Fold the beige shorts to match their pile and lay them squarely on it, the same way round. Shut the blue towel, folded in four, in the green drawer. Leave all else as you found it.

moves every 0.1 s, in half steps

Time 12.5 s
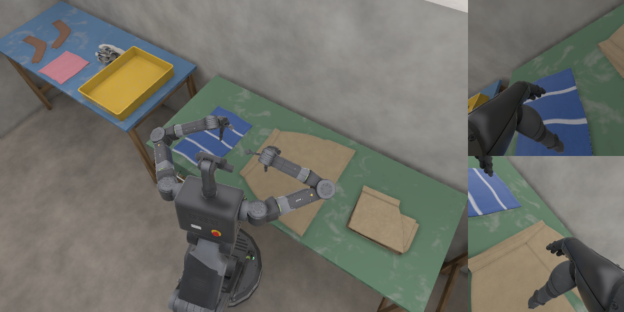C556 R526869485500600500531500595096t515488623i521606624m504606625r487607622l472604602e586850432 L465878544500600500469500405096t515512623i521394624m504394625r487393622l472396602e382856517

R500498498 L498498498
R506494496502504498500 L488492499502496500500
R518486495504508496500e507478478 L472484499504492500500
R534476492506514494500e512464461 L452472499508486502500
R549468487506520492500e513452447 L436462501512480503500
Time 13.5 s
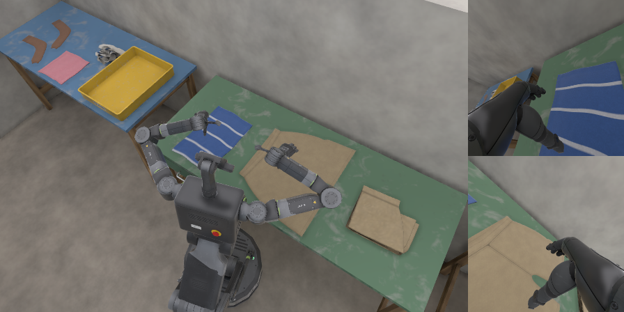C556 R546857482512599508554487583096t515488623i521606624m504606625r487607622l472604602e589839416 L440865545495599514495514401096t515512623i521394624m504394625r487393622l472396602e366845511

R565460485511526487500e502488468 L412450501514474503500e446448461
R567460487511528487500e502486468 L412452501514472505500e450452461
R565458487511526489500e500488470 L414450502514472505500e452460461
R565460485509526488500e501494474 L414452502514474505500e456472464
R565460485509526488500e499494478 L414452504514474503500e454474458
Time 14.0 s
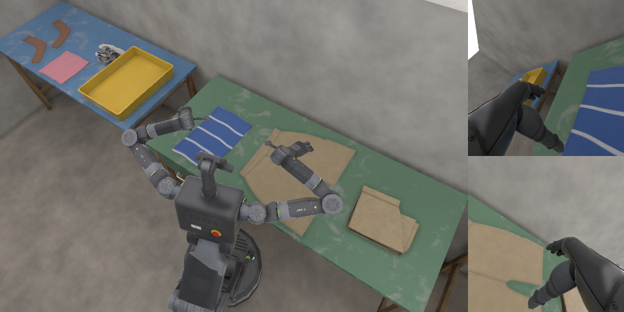C556 R564847479525596512571473565096t515488623i521606624m504606625r487607622l472604602e589836408 L416851546487596525519527405096t515512623i521394624m504394625r487393622l472396602e353835501

R565460487509528488500e497486474 L414452504514474503500e460480464
R565460487511528487500e495480472 L414450502516472503500e466488466
R565460487511526487500e496480470 L414452502514472505500
R565460487511526487500e493478474 L414452504514472505500
R567458487511526489500e495480478 L414452504514474505500e470488460
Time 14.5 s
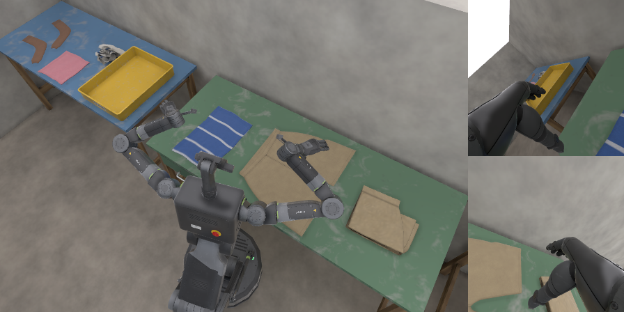C556 R581837476537592513580461545096t515488623i521606624m504606625r487607622l472604602e589832401 L395839547478592532539538416096t515512623i521394624m504394625r487393622l472396602e344832493

R565460489511528489500e495482482 L416452504516474505500e470480458
R565460487509526488500e495484486 L416450504516474505500e472478456
R565460487509526486500e495486490 L416452504514472503500e476484463
R561462489509524488500e496488492 L420454502514474503500e480486465
R555466491509524490500e496490496 L426460502512478503500e481490471
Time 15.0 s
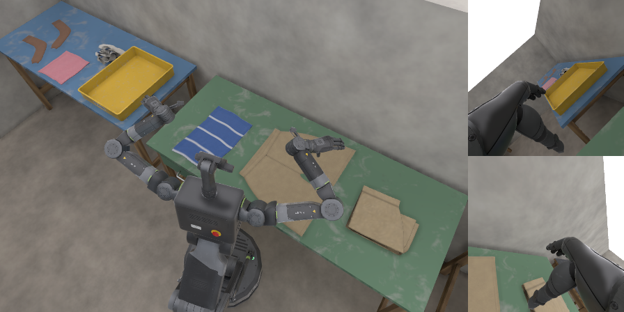C556 R596828473547587511584452526096t515488623i521606624m504606625r487607622l472604602e587828398 L376829548469588537553548430096t515512623i521394624m504394625r487393622l472396602e338828483

R544474492507518490500e498492500 L442468503510482505500e487494477
R534480494506514492500 L456476502508486502500e493496486
R520488497 L474484501506490502500
R508494498502504498500
L498498500
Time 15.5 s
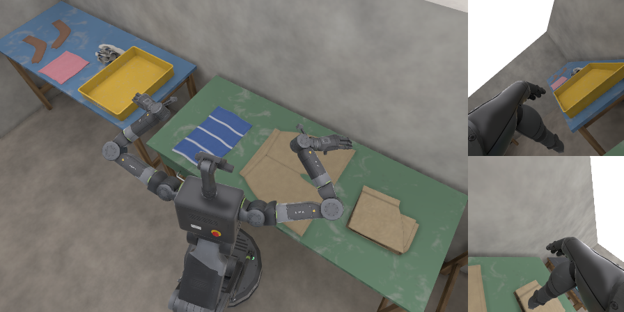C556 R603823472552585510583447515096t515488623i521606624m504606625r487607622l472604602e587827398 L366823549463585538559553439096t515512623i521394624m504394625r487393622l472396602e336827479

R500500500
hold
R504500494 L494500498
R521500477500502500500 L470500494500498500500
R538498460500506500500 L444498489500496500500
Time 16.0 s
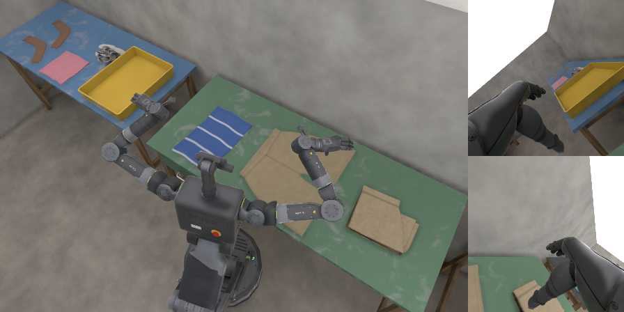C556 R606823470553585509583447514096t515488623i521606624m504606625r487607622l472604602e587829397 L363824548463585538560553440096t515512623i521394624m504394625r487393622l472396602e335829478

R549500446500508500500 L429498486500492500500
R553498443500510500500 L423500486500490500500
R559500439500512500500e506548470 L417500486500488500500
R561498437500512500500 L413500483500488500500
R564500433500512500500 L409500483500488500500
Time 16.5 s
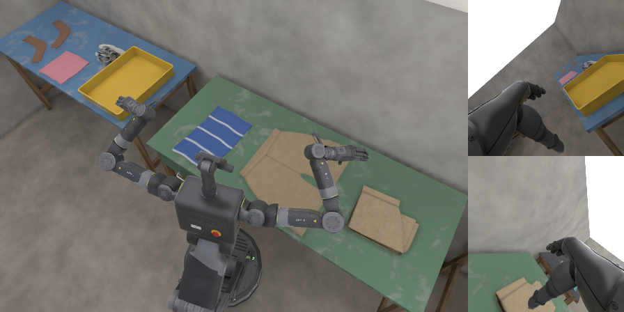C556 R620823455553585504585447507096t515488623i521606624m504606625r487607622l472604602e589839389 L343823545460585534565553445096t515512623i521394624m504394625r487393622l472396602e329838472

R566498429500512500500 L407500483500488500500
R566500429500512498500 L405498483500488500500
R568500429500514498500 L403498483500486502500
R568500429500514498500 L403500483500486502500
R568500427500512500500 L405500481500488502500
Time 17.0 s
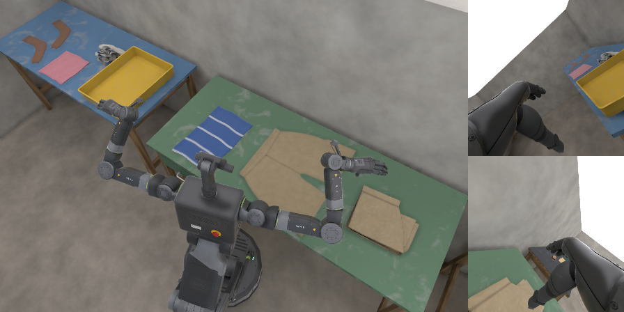C556 R636823437553585499585447497096t515488623i521606624m504606625r487607622l472604602e588848381 L319823540456585529570553452096t515512623i521394624m504394625r487393622l472396602e326848466

R564500427500512500500 L407500479502488500500e491524476
R560500425500512500500 L407500475502488500500
R552500423500512498500 L411500469502488500500
R546502420500514498500 L416502464500486502500
R538500418500516500500 L422500456500484502500
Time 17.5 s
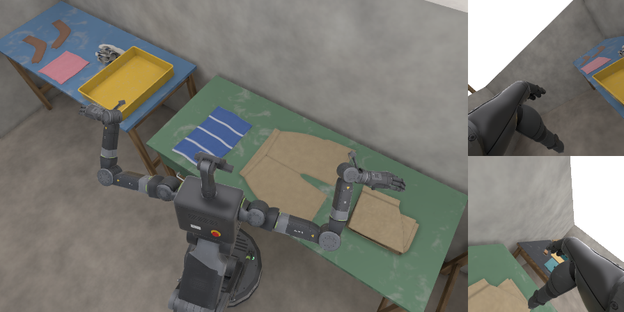C556 R650823418553585493584447488096t515488623i521606624m504606625r487607622l472604602e586854375 L297823532453585525575553460096t515512623i521394624m504394625r487393622l472396602e324854461

R528498415500518500500 L427500448500482500500
R519500411498520500500 L431500440500480500500e493516480
R513500409498520498500 L435500435500478500500
R509500408500520500500e489514473 L440498429500478502500
R503498406500522500500e486510469 L442496425500480502500
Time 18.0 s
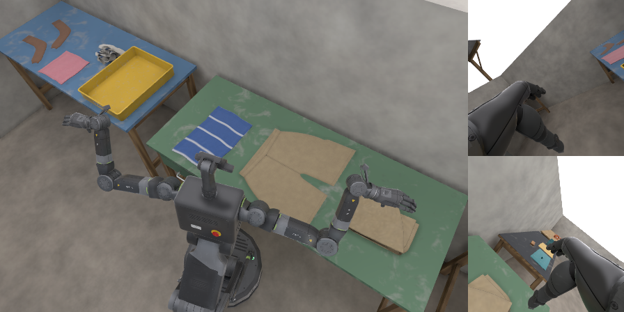C556 R654823395551585485581447475096t515488623i521606624m504606625r487607622l472604602e584859372 L280823516450585517581553474096t515512623i521394624m504394625r487393622l472396602e323859456

R499500404500522500500e487514477 L442500423498480500500e495514476
R499500404500522500500 L444502423498480500500e495512472
R501500404500520500500 L444500423500478500500e497514476
R499500404498520500500 L444500423500478502500
R499500406498520500500 L446500423500480500500
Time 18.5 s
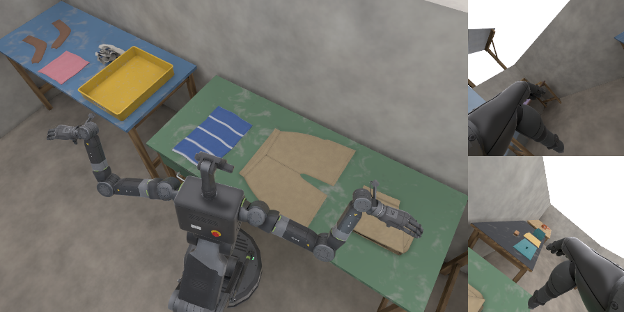C556 R653823371547585476575447461096t515488623i521606624m504606625r487607622l472604602e581862367 L266823496448585508584553488096t515512623i521394624m504394625r487393622l472396602e322862451

R499500410498522500500 L448500425500480500500
R498500414500522500500 L450500429500480500500
R500500418500520498500 L451500433498480502500
R500500426498518500500 L455500440498480502500
R500500430498516500500 L459500444500484500500e500502498
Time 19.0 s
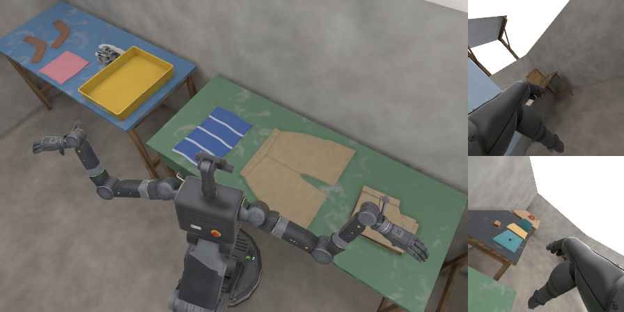C556 R653823350542585468568447449096t515488623i521606624m504606625r487607622l472604602e580863365 L254823479447585499585553502096t515512623i521394624m504394625r487393622l472396602e322863448

R499500436500512500500 L463500450500488500500e502506502
R499500444500508500500e500504502 L468500456500492500500
R500500468 L481500473
R501500490498502500500
hold
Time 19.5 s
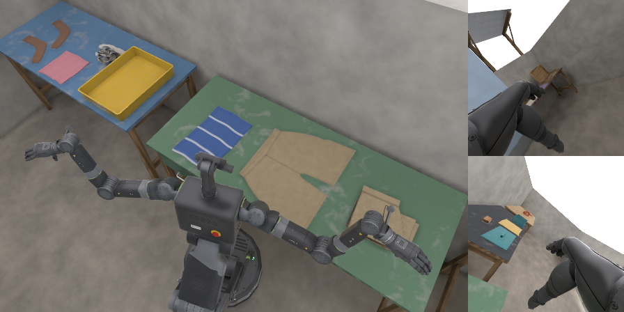C556 R653824340541585466565447446096t515488623i521606624m504606625r487607622l472604602e580864364 L249824471448585497585553506096t515512623i521394624m504394625r487393622l472396602e322864448

hold
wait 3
R502498504 L502498504
hold
R502498504
L500500504
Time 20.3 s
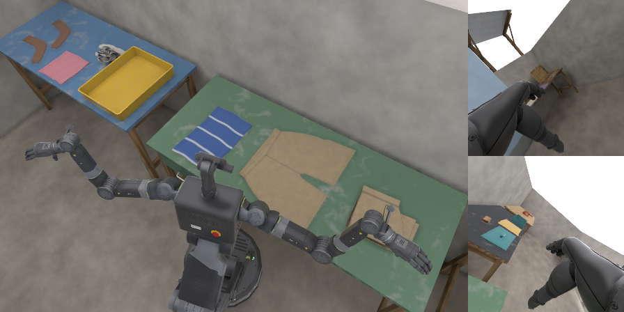C556 R653823341541585466565447446096t515488623i521606624m504606625r487607622l472604602e580864365 L249823471447585497585553506096t515512623i521394624m504394625r487393622l472396602e322863448

hold
hold
R500500504 L510502507498502500500
R500500506502500500500 L523506515498508498500
R500500508502500502500 L537510522498518496500
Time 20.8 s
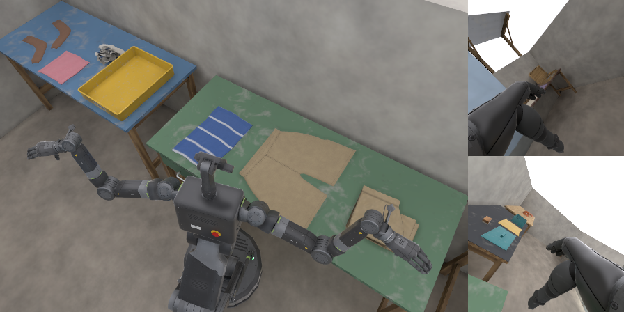C556 R653823341541585466565447446096t515488623i521606624m504606625r487607622l472604602e580864365 L251824473448585497585552504096t515512623i521394624m504394625r487393622l472396602e322864447

R500498508504498504500 L541510524496524492500
R500498508504498504500 L543510526497528490500
R499498510504498506500 L545512528497532490500
R499500510502498506500 L549514529497534490500
R499500510504498506500 L550514531495534488500
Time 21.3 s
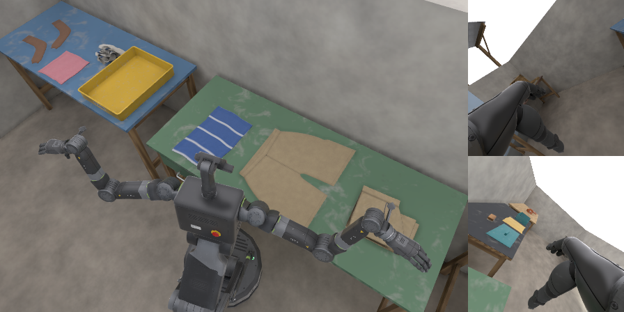C556 R652823343537588469568452445096t515488623i521606624m504606625r487607622l472604602e581861366 L263827480455589507587545478096t515512623i521394624m504394625r487393622l472396602e322866446

R499500510504498504500 L550514531495532488500e500504496
R499498510504498504500 L550514533497532488500e499500490
R499498510504498504500 L550514531497532490500e499500488
R499498510504498504500 L552514533497532490500e499498488
R499500510504498504500 L550514531497532490500e499496488
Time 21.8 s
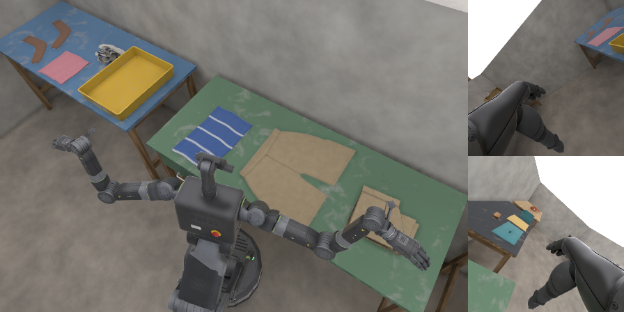C556 R652823345535590473571456445096t515488623i521606624m504606625r487607622l472604602e582860368 L276831488466593515581537454096t515512623i521394624m504394625r487393622l472396602e322867444

R499500510504498506500 L550516531497534488500e499498486
R499498510504498506500 L549516529497534488500e499498484
R499498510504498504500 L549514527497532490500e499498484
R497500510502498504500 L549514521495532490500e499498484
R499500510502498506500 L547516516495534490500e499498482
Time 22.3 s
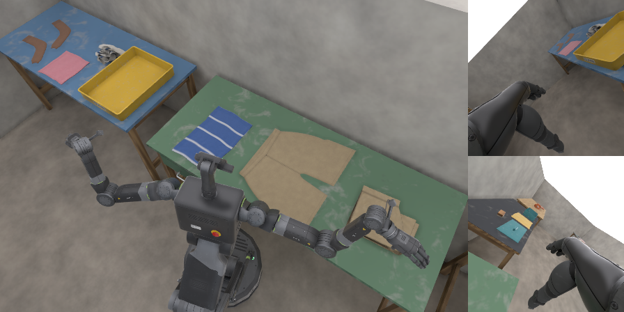C556 R651823347532592476573460445096t515488623i521606624m504606625r487607622l472604602e583858369 L287835493478596519569529434096t515512623i521394624m504394625r487393622l472396602e322866440

R499498512504496506500 L544516510492534492500e499498476
R499498510 L542516508492532494500e499496472
R497500510504498504500 L542514502492532496500e500494470
R499500510504498506500 L542514498492532498500e500494468
R499498510504498506500 L540514494492534498500e502498470
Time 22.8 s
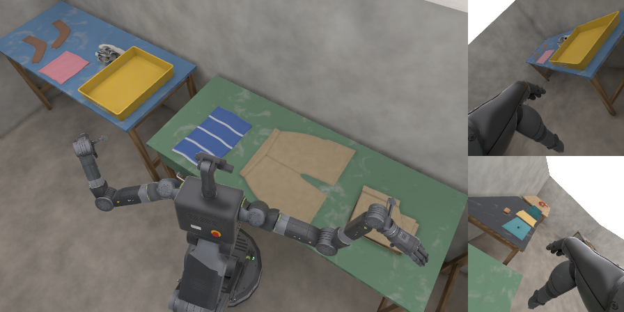C556 R651823349528594480576466445096t515488623i521606624m504606625r487607622l472604602e584855371 L298838494488598517549521415096t515512623i521394624m504394625r487393622l472396602e322865433

R499498510504498504500 L538514492490534497500e500494468
R497498510504498504500 L539514490490534497500e502492468
R499502510504498506500 L539516490490532497500e500492470
R499498510504498506500e500492502 L539514490492532496500e504492470
R499500510504498504500e504492508 L539516490490532495500e504490468
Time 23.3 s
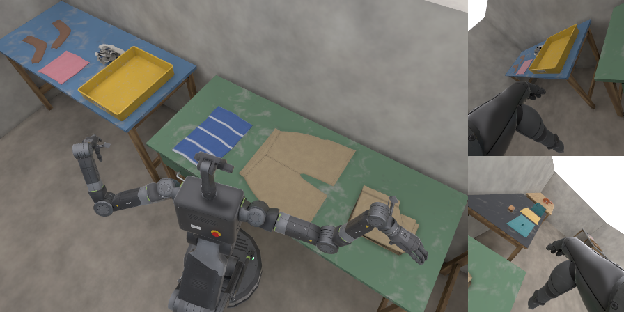C556 R650823351523596484579471446096t515488623i521606624m504606625r487607622l472604602e585853372 L309842491494599511521512403096t515512623i521394624m504394625r487393622l472396602e323864425

R499498510504498504500 L539514490490534497500e504486468
R499498512504498504500 L538514492490534497500e503484472
R499498510504498504500 L536512492492532496500e503482474
R498500508502498506500 L534514492492532496500e503482476
R500498508502498506500 L532512492492530498500e505480472
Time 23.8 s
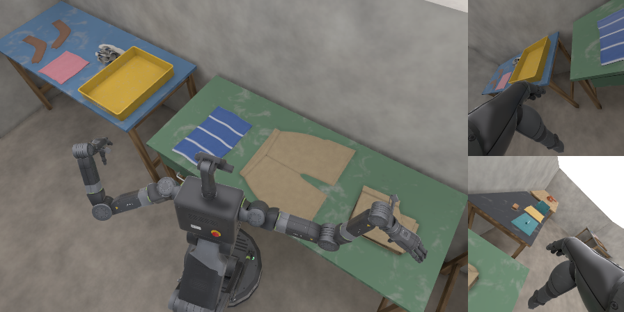C556 R650823353520597487581476446096t515488623i521606624m504606625r487607622l472604602e585851374 L319846488498600505493504400096t515512623i521394624m504394625r487393622l472396602e323860418

R499498510502498504500 L530512494492528498500e505478472
R499500510502498502500 L526512493492522498500e505482478
R500498508502498502500 L524508493494518498500e503488484
L518508495e503494488
Le502496492
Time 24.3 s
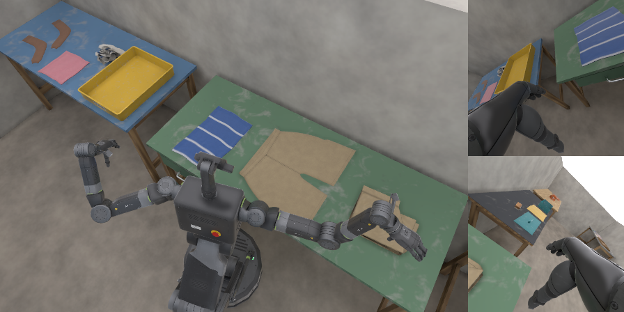C556 R650823355518598488582479447096t515488623i521606624m504606625r487607622l472604602e586850375 L324848486500600500478500402096t515512623i521394624m504394625r487393622l472396602e324856413

hold
hold
L500500502
R500500504 L502502502500502500500
R502502508500494502500 L508502502e502496492
R503506514500486502500 L516502501500504500500e505488484
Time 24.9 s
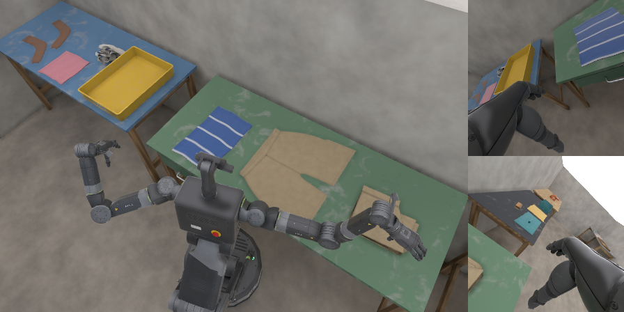C556 R650823355518598489583479448096t515488623i521606624m504606625r487607622l472604602e586850376 L325848486500600500477500403096t515512623i521394624m504394625r487393622l472396602e325856412

R507508520502478504500 L526502499500506500500e505486482
R509510522500474506500 L532502500500506500500e505490486
R509510526500470506500 L536502502500506500500
R509512528500468506500 L538502502500508500500
R508512530502468506500 L540502502500508498500
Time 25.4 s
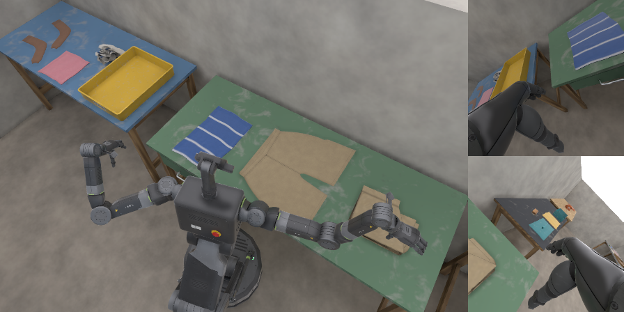C556 R652826361515599492593483468096t515488623i521606624m504606625r487607622l472604602e586850376 L333849486499600500472500404096t515512623i521394624m504394625r487393622l472396602e326854410

R511512529502468506500 L538504500500508498500
R510512531502468506500 L538504500500508498500
R510512531500468506500 L538504500500508500500
R509512528500468506500 L538502500500508500500
R509512528500468508500 L538502500500508500500
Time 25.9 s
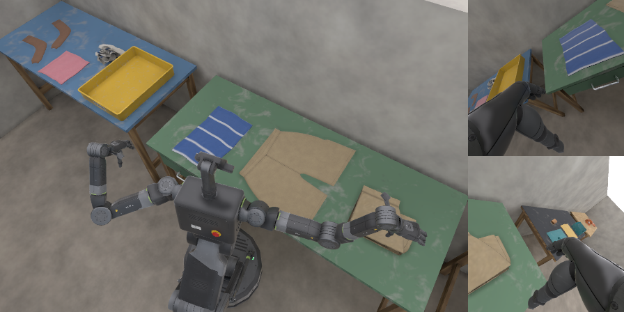C556 R654829368511599496599489494096t515488623i521606624m504606625r487607622l472604602e586850376 L342849486500600500465500406096t515512623i521394624m504394625r487393622l472396602e326855410

R511512529502468508500 L538502502498508500500
R510514531502470506500 L538504502498508500500
R510512531502468506500 L540504502500508500500
R510512531500468506500 L540502500500508498500
R510512531500468506500 L538502500500508498500
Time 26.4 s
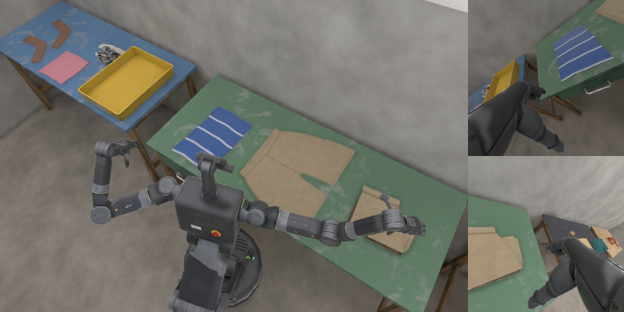C556 R656833375505600499597495522096t515488623i521606624m504606625r487607622l472604602e587847378 L352850485500600500459500409096t515512623i521394624m504394625r487393622l472396602e325855411

R509512528500470506500 L538504500500508500500
R509510526500472506500 L534504502500508500500
R507508522502476504500 L530502502500506500500
R505508518502480502500 L522502501500504500500e497500512
R503504512500486502500 L514500501500504500500e495506510
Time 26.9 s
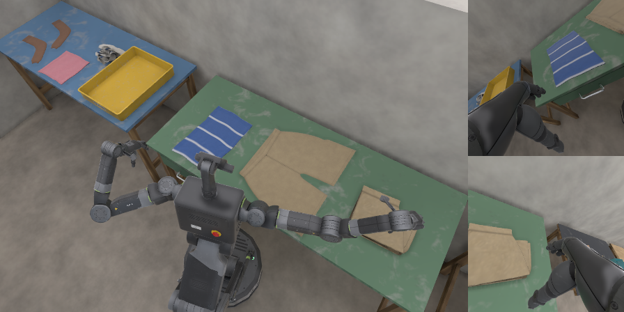C556 R658835380501600501590499543096t515488623i521606624m504606625r487607622l472604602e587843381 L360851485500600500454500411096t515512623i521394624m504394625r487393622l472396602e325854413

L506500502
R502498504 L502500502
hold
R500500502
hold
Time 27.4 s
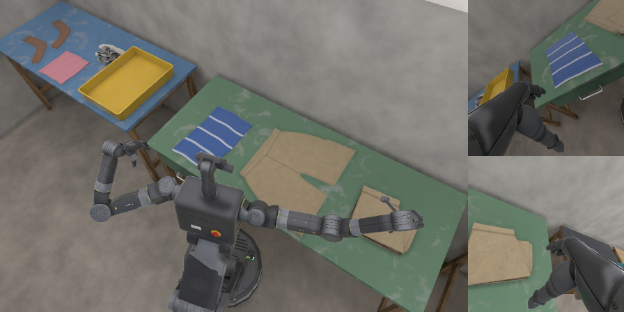C556 R658836381500600500589500546096t515488623i521606624m504606625r487607622l472604602e587842381 L361851485500600500453500412096t515512623i521394624m504394625r487393622l472396602e324855414

hold
hold
B500499499
B501491491
B502478477
B502464462
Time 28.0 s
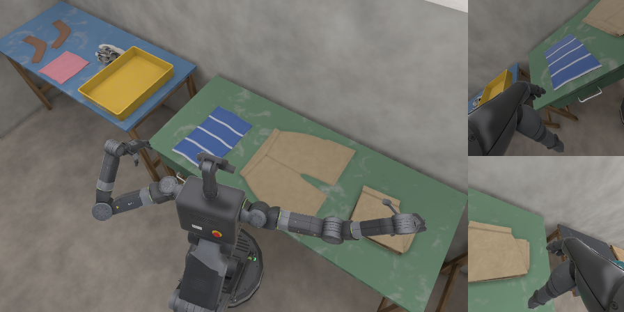C556 R660835374501600500590499543096t515488623i521606624m504606625r487607622l472604602e590842376 L366851487500600500450500413096t515512623i521394624m504394625r487393622l472396602e329855417

B503454451
B503447445
B503445442
B502447444
B502454451
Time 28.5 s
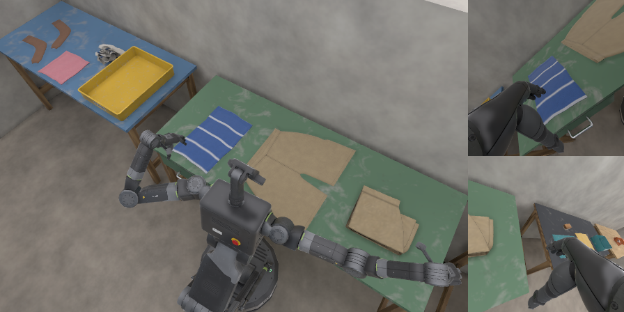C556 R677836324500600500597500524096t515488623i521606624m504606625r487607622l472604602e607842341 L411850493500600500434500425096t515512623i521394624m504394625r487393622l472396602e359855433

B502464461
B502477475
hold
hold
hold
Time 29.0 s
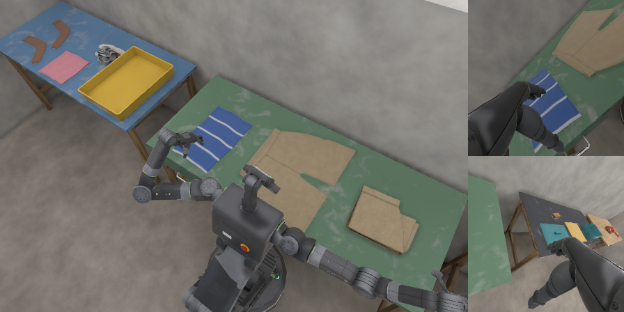C556 R680836304500600500599500516096t515488623i521606624m504606625r487607622l472604602e612842326 L428851494500600500428500430096t515512623i521394624m504394625r487393622l472396602e372855437

hold
hold
hold
hold
R500500508 L502502504m500501500r500501500
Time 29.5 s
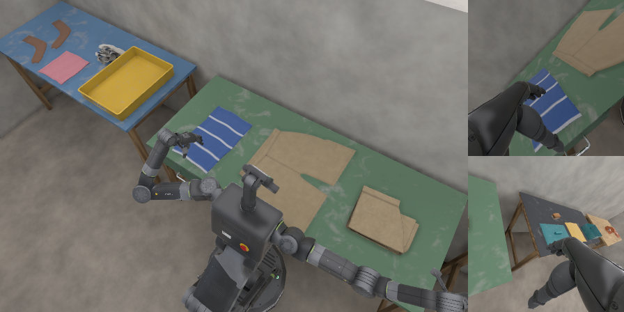C556 R680836304500600500599500516096t515488623i521606624m504606625r487607622l472604602e612842326 L428850494500600500428500430096t515512623i521394624m504394625r487393622l472396602e371855437

R498504530500498500500t500506501i500494501m500494500r500494500l500496502 L516502509t500494501i500506501m500506500r500506500l500504502
R495508558500496500500t500511501i500489501m500488500r500488500l500491504 L533504516t500489501i500511501m500512500r500512500l500509504
R494510578500492500500t500511501i500488501m500488500r500488500 L543506522500498500500t500489501i500512501m500512500r500512500l500508504
R492512584500490500500t500512500i500488500m500488500r500488500 L547508524t500488500i500512500m500512500r500512500
R491512588500490500500t500512500i500489500m500488500r500488500l501495503 L547508524500498500500t500488500i500511500m500512500r500512500l501505503
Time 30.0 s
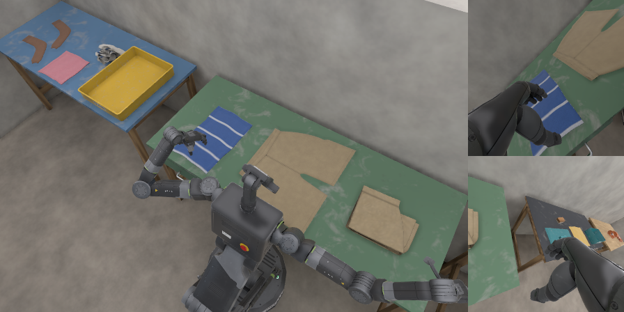C556 R679838317501600499598499521077t515501624i521592626m504593625r488593622l472596606e609849322 L435852497500600500429500430077t515499624i521408626m504407625r488407622l472404606e372852443

R491514592502490502500t500512500i500489500m500488500r500488500l501490503 L549508525t500488500i500511500m500512500r500512500l501510503
R491514596502488502500t500505500i500499500m500499500r500494500 L551508525500498500500t500495500i500501500m500501500r500506500l500510502
R491514598502488500500t501518499i500492500m500496500r500495500l500491501 L553508525t501482499i500508500m500504500r500505500l500509501
R491514598502490500500t500503500i500496500m500496500 L553508527t500497500i500504500m500504500l499499499
R493514600502490500500t500502500m500495500l500497500 L555510527500498498500t500498500m500505500
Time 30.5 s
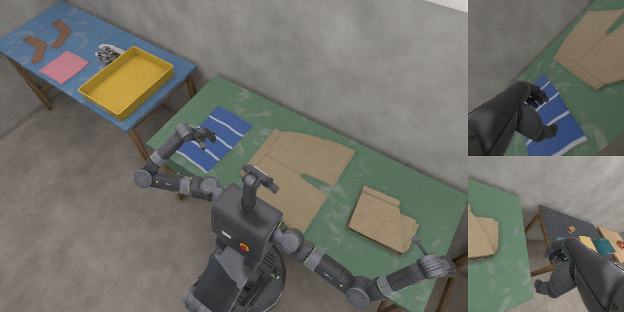C556 R677841339501600499596500529047t516519624i521580626m504582625r488581622l473583609e607852319 L448853503499600500430500429047t516481624i521420626m504418625r488419622l473417610e374847455

R491514604502488502500m500497500 L555510527l500501499e521494565
R491516604502488500500 L557508527500498500500m500501500l500502500
R491514602502488500500 L555508527500498500500l500503500
R491514602500490500500 L555508527
R491514602500490500500 L555508527500498500500
